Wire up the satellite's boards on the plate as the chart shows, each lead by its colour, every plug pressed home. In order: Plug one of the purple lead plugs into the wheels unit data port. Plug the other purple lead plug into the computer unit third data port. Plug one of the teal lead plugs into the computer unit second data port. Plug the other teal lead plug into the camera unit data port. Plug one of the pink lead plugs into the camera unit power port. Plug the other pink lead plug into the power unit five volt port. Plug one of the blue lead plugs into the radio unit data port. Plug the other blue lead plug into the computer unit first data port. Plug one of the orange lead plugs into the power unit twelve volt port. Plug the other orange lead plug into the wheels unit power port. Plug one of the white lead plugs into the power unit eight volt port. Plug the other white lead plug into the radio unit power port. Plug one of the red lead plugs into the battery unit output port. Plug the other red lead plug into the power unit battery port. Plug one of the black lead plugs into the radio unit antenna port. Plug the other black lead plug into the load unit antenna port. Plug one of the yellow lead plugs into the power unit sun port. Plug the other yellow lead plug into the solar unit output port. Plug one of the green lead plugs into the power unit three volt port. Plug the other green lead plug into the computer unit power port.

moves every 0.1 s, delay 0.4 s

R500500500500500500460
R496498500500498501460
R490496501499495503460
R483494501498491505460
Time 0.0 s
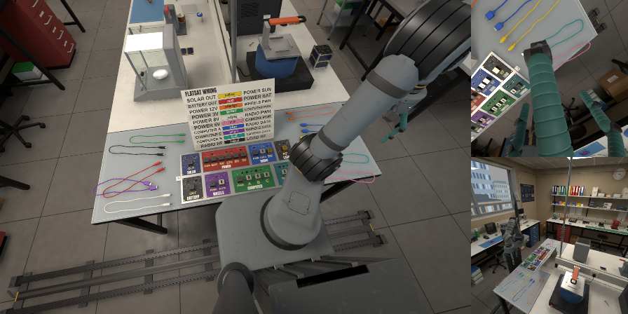C562 R622639353500600500598500518128e579542322

R476494501498487508460
R467496501497483510460
R460499500495480511460
R455502499494479512460
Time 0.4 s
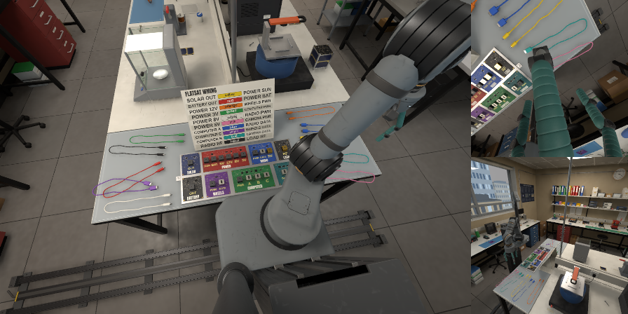C562 R619638353497600499597503524110e578542322

R454505499493479512460
R455507498492478511463
R458508497491477510500
R462509497491477508500
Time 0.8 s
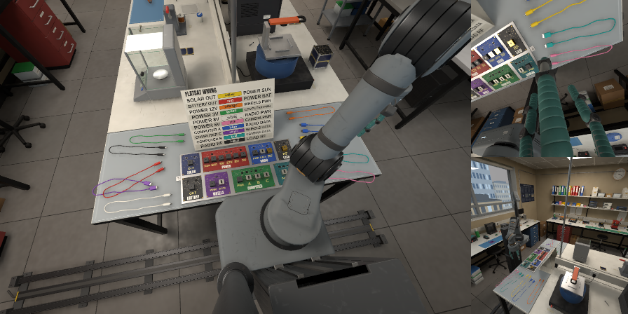C562 R606637354486599493588516545079e576542323

R465510497492477507500
R468511497492477506500
R470511496492477505500
R471512496492477504500
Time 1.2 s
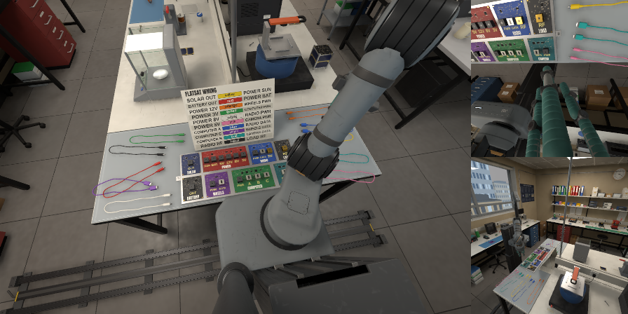C562 R585640352476593472561537570038e573543330

R473512496492476503500
R474512497492476502500
R475512497492476501500
R476513496493476500500
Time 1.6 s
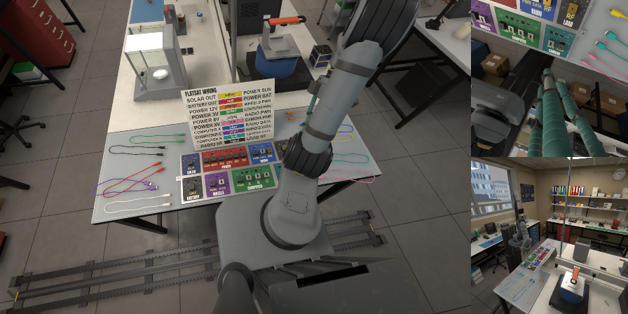C562 R571645350482586453531550581033e567547340

R477513496493476500500
R477513495493476499500
R478513495494476498500
R479513496494475498500
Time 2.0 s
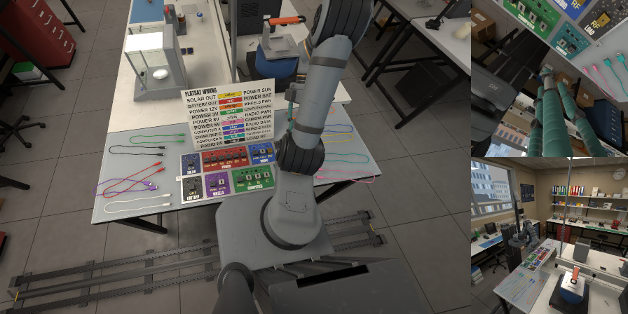C562 R560650349500579439500561579033e556551351

R479513496494476498500
R481513496495478497500
R484511496496480497500
R488509496497484498500
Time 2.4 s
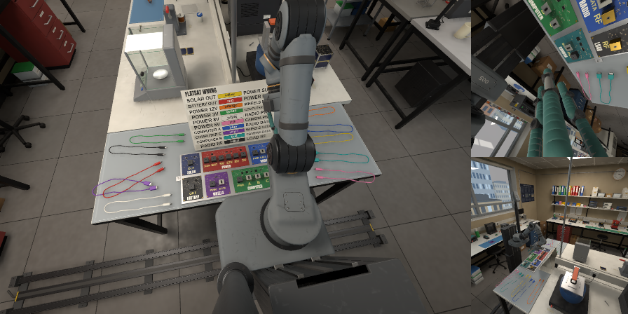C562 R551656346525572436474569567033e539556358

R491507498498489499500
R495504499499494500500
hold
hold
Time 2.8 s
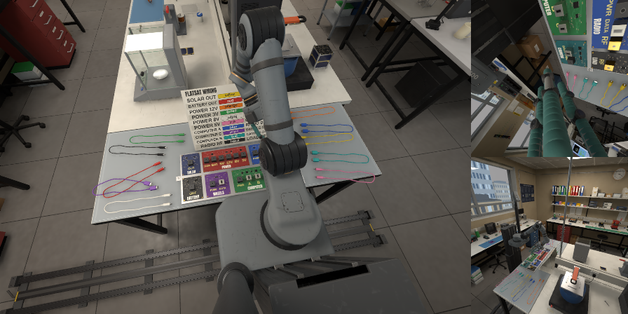C562 R543661345549565442458576550033e519561361

R500500499500500500500
B500502500
B500508500
B500516500
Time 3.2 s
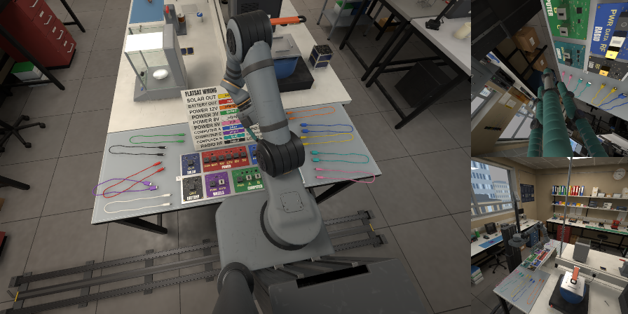C562 R541663344554564446454577545033e512563361

B500524500
B500532500
B500539500
B500546499
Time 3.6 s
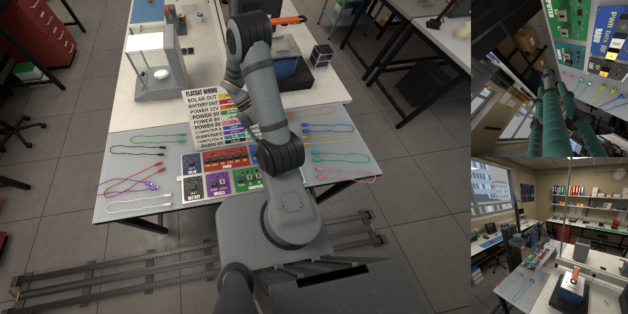C562 R541663344554564446454576545033e512563361

B501552499
B501557500
R499500501 B500561500
B500565500
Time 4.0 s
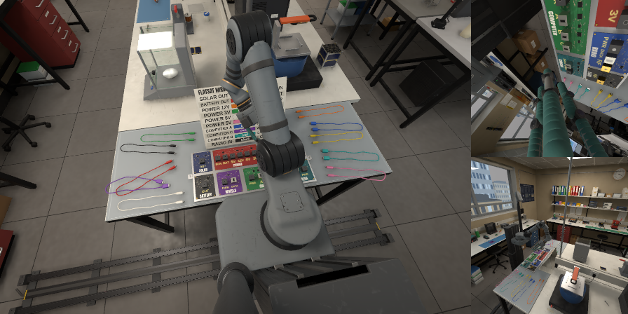C562 R541663344554564446454576545033e514563361

B500568499
B500570499
B500570500
B500570500
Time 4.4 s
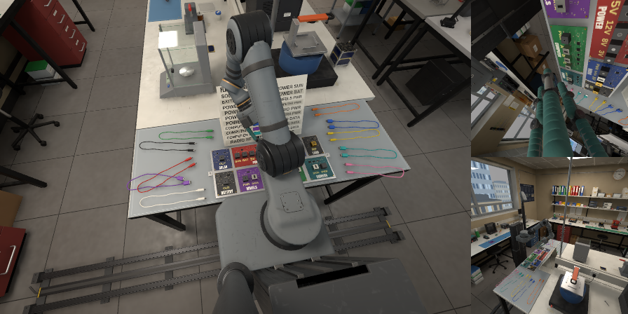C562 R541663344554564446454577545033e516563361

B500570500
B500568499
B500565499
B500562500
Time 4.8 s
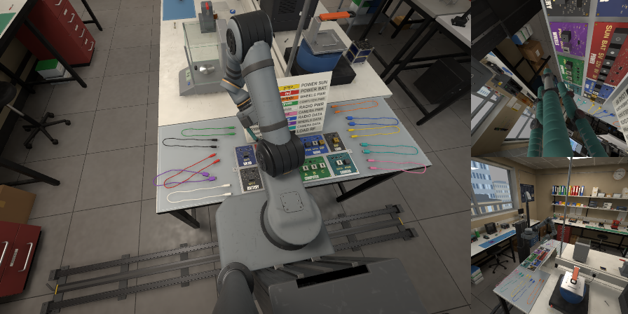C562 R541663344554564446454577545033e516563361

B500557500
B500552500
B500546499
B500540499
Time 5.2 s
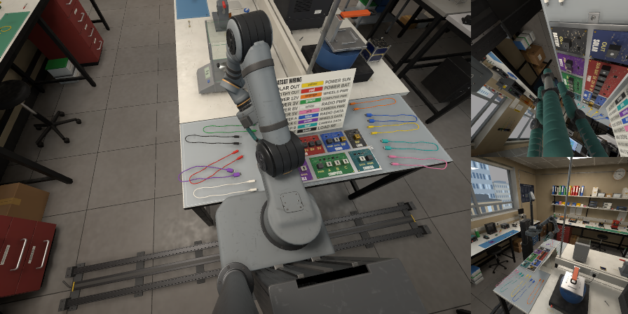C562 R541663344554564446454577545033e516563361

B500533500
B500526500
B500518500
B500510500
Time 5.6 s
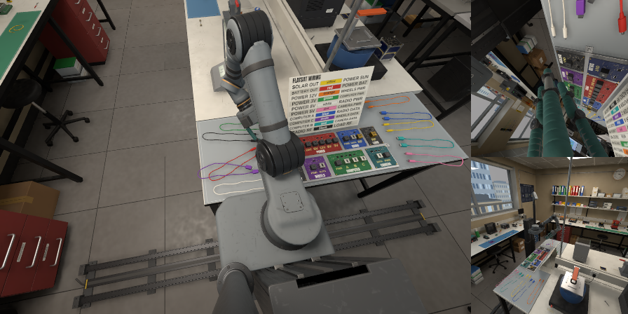C562 R541663344554564446455577545033e515563361

hold
hold
hold
hold
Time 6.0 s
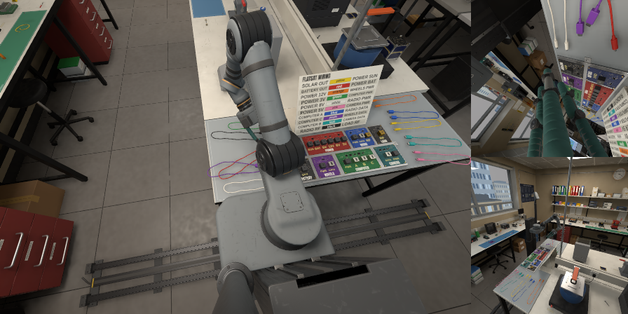C562 R541663344554564446455577545033e514563361

hold
hold
hold
R497503499500496499500
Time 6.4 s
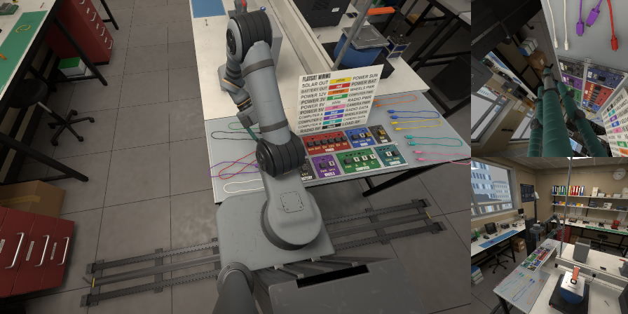C562 R541663344554564446454577545033e512563361

R493506498499491498500
R489509497498486497500
R486512497497483497500
R484516495497479496500
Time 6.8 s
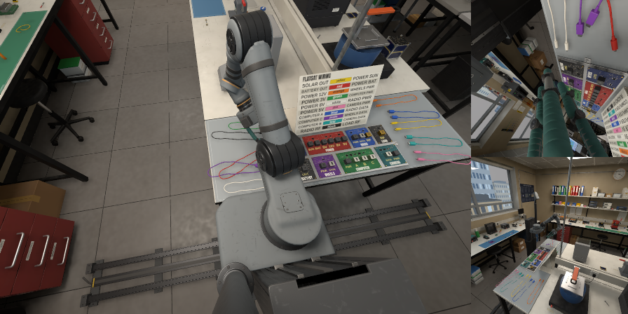C562 R541663344554564446454577545033e512563361

R482519494497475495500
R481522493498473494500
R481524494499474494500
R483527494499474495500
